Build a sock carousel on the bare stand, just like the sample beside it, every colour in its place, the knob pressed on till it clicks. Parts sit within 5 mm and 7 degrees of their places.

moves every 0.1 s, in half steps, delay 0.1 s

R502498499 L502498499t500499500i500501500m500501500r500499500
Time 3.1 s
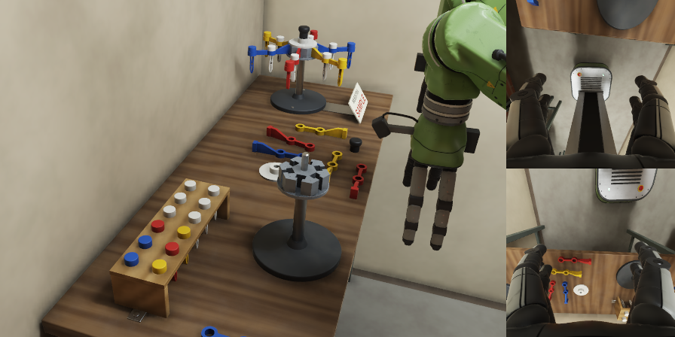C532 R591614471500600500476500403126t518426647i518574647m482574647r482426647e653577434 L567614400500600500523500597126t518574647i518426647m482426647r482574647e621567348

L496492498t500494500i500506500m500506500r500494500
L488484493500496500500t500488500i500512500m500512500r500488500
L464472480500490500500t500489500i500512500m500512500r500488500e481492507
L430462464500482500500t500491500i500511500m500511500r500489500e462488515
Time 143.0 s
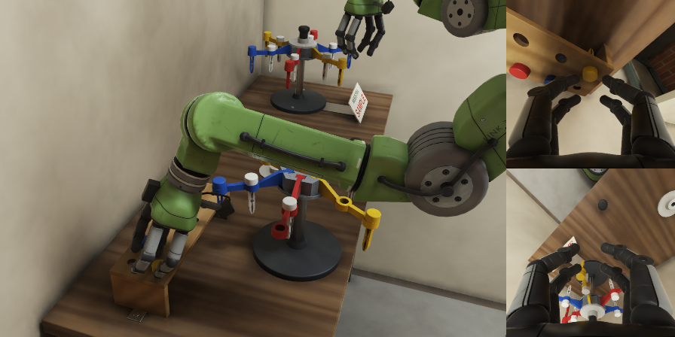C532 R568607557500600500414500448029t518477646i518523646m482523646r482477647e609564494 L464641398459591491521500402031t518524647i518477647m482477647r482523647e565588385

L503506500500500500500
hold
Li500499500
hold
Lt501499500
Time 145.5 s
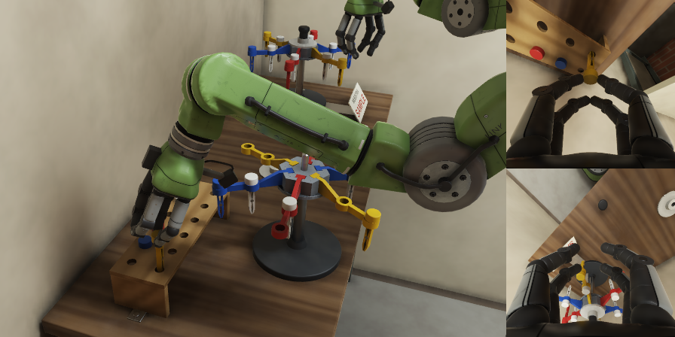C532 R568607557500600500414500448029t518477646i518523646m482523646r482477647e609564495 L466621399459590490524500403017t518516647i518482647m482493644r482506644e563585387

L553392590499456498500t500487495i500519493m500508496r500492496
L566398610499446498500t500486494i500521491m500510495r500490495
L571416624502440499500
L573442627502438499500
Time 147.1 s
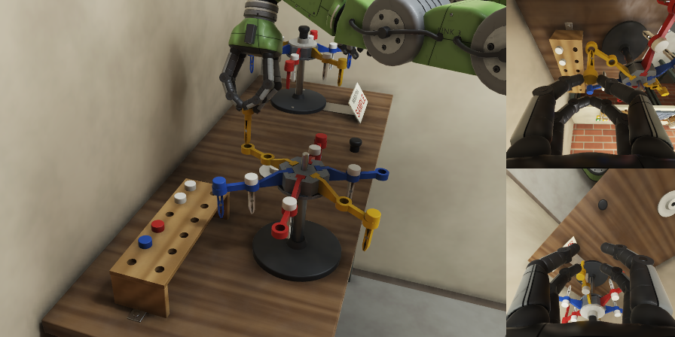C532 R568607557500600500414500448029t518477646i518523646m482523646r482477647e609564494 L500601459487591460595500469017t518516647i518483647m482493643r482506643e557554424

hold
L500502500498502497500r500500499
L498506501494504495500e486482515
L497512500
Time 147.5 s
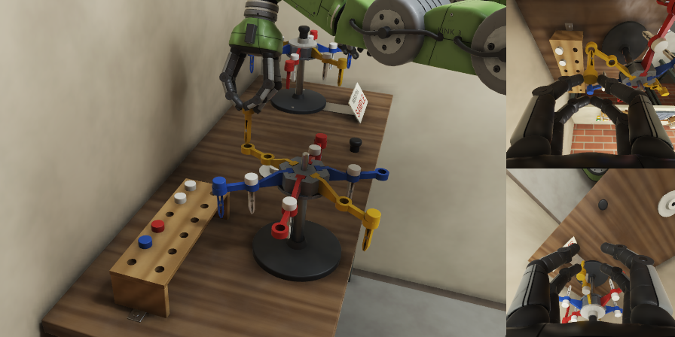C532 R568607557500600500414500448029t518477646i518523646m482523646r482477647e609564494 L500601459488590459595498468018t518516647i518482647m482492644r482507644e556552425

L500520497
L504534495t500493497e499518498
L504544495
L504548495
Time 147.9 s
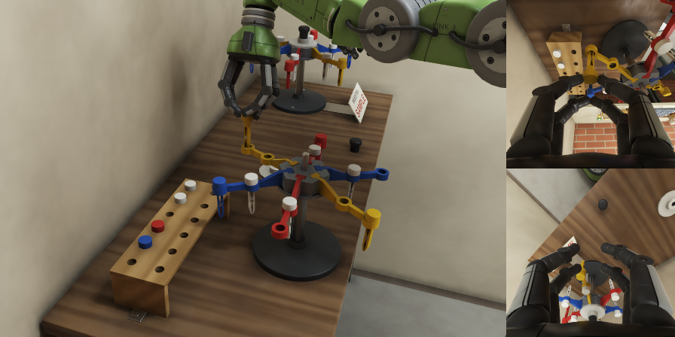C532 R568607557500600500414500448029t518477646i518523646m482523646r482477647e609564494 L500605459488590457595497468018t518516647i518482647m482492644r482507643e556554426

L502544496
L503532498
L503522498
hold
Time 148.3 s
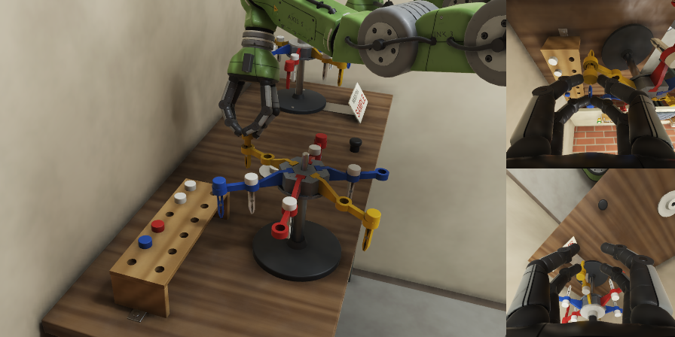C532 R568607557500600500414500448029t518477646i518523646m482523646r482477647e609564494 L500615459488590457595497468018t518516647i518482647m482492644r482507643e556559425

hold
L502498496
hold
Lt500495498i500507498
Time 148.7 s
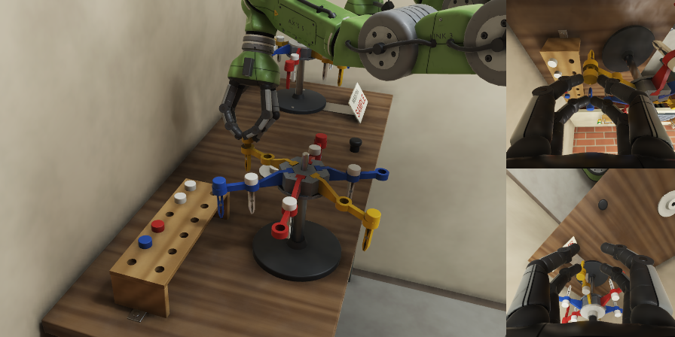C532 R568607557500600500414500448029t518477646i518523646m482523646r482477647e609564494 L500616459488590457595497468018t518516647i518482647m482492644r482507643e556560425

L500504497t500498499i500503499
L500510497t500501500i500499500m500499500r500501500
L502510496t500501500i500499500m500498500r500502500
L503506498t500502500i500498500m500497500r500503500
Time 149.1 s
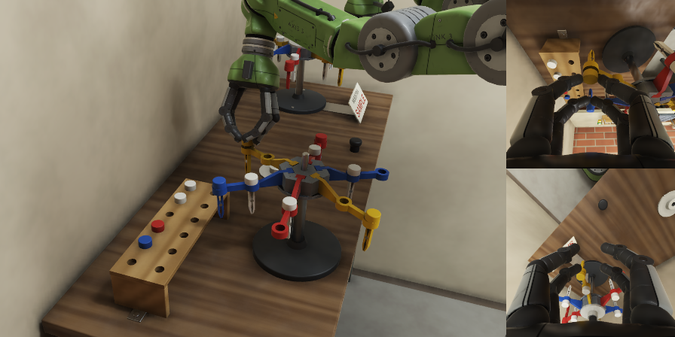C532 R568607557500600500414500448029t518477646i518523646m482523646r482477647e609564494 L500618459488590457595497468021t518517647i518481647m482492644r482508643e556560425

Lt500502500i500498500m500497500r500503500
Lt500505500i500495500m500492501r500508501
L500490497t500505500m500489502r500511502
L498480494i500498500m500490502r500511503
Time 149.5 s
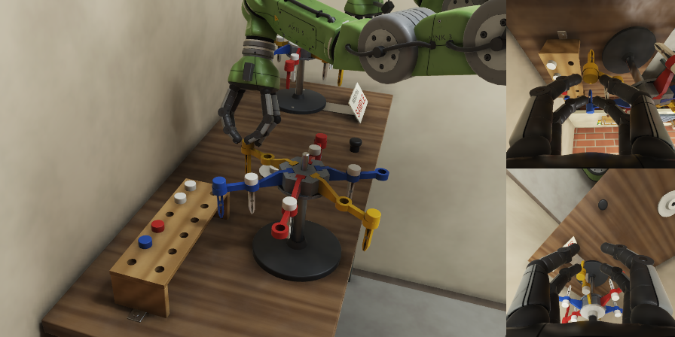C532 R568607557500600500414500448029t518477646i518523646m482523646r482477647e609564494 L500618459488590457595497468029t518522647i518477647m482485645r482515644e556561425

L487466479500504500500m500493502r500508502
L471460464500510500500m500496501
L447470437502518499500
L425486414501526502500
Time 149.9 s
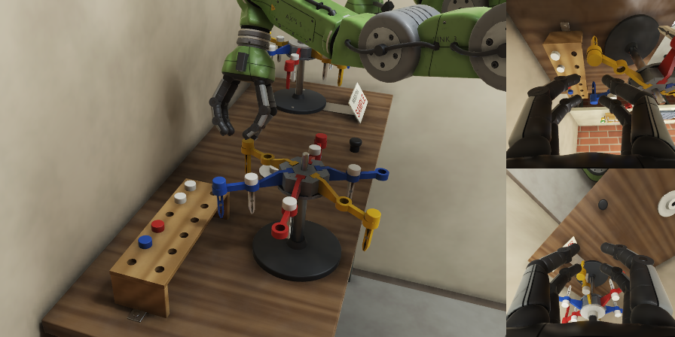C532 R568607557500600500414500448029t518477646i518523646m482523646r482477647e609564494 L494611452485590459592497461031t518524647i518477647m482478647r482522646e555560421

L413502398501530502500m500499500
L407512392501532502500
L405534391501532502500e480528443
L405558394502532503500e482530444
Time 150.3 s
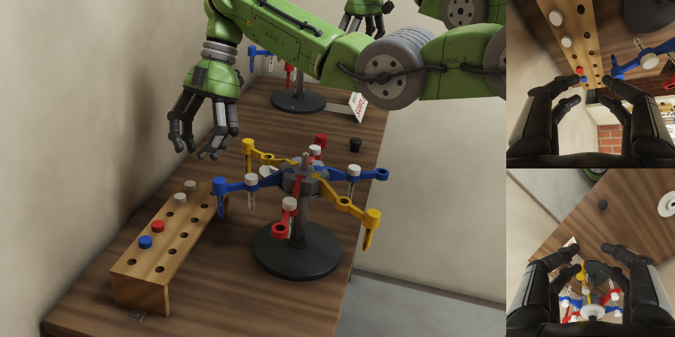C532 R568607557500600500414500448029t518477646i518523646m482523646r482477647e609564494 L475614431477591464581498442031t518524647i518477647m482477647r482523646e552565408

L412582400502530503500e481528450
Re498500501 L422596411502528503500e478528457
L444596434502520503500
L466586460502512503500
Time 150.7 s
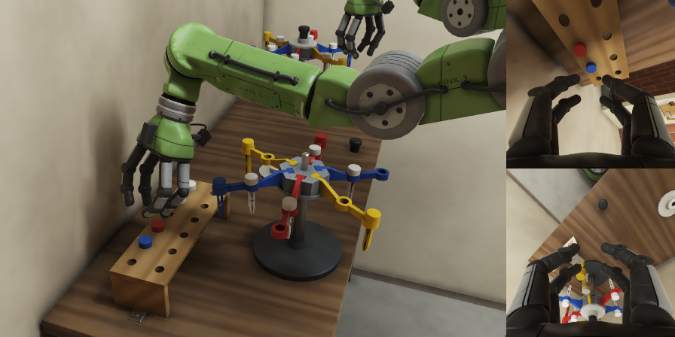C532 R568607557500600500414500448029t518477646i518523646m482523646r482477647e609564494 L459632413471591470569499428031t518524647i518477647m482477647r482523646e548571400

L487560482501506502500
L498536494501504502500
L502516499
hold
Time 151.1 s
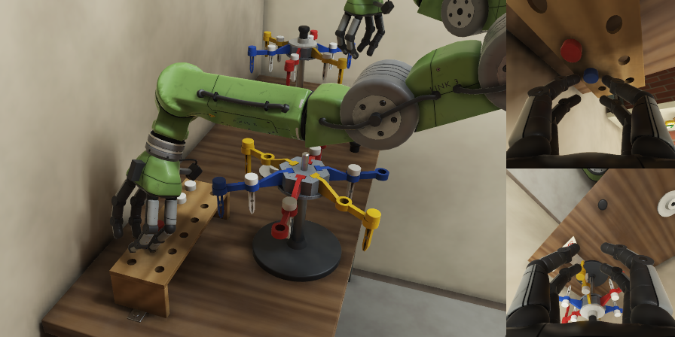C532 R568607557500600500414500448029t518477646i518523646m482523646r482477647e609564494 L456641411469591472567500426030t518524647i518477647m482477647r482523646e546572399

Li500499500r500501500
hold
hold
L504504499t500494500i500506500m500506500r500495500
Lt500489500i500511500m500511500r500489500
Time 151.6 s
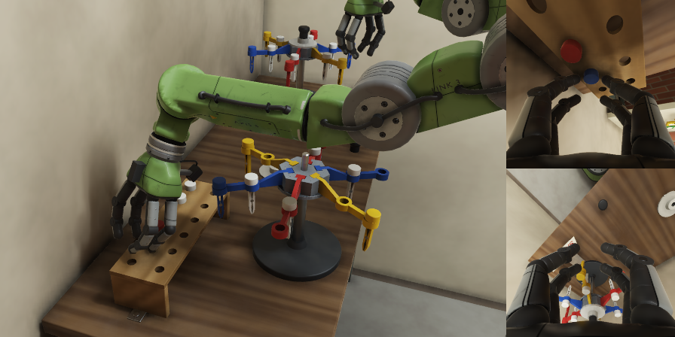C532 R568607557500600500414500448029t518477646i518523646m482523646r482477647e609564494 L457641411469591472567500426030t518523647i518477646m482478647r482523646e547572399

Lt500488500i500512500m500512500r500489500
Lt500497499i500503499m500504499r500497499
Lt500494497i500510496m500508496r500493497
Lt500489494i500518492m500513493r500488494
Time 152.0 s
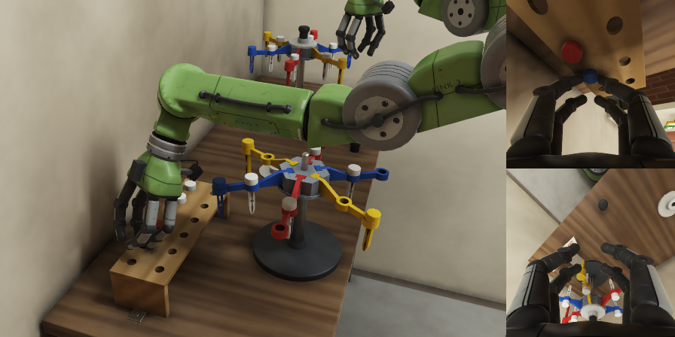C532 R568607557500600500414500448029t518477646i518523646m482523646r482477647e609564494 L457641411468591472567500426019t518517647i518482647m482487646r482514646e547572399

Lt500487494i500520491m500515492r500485493
L504502499t500485494i500521492m500512495r500488495
Lt500486495
L504498499i500520492m500508497
L503494498
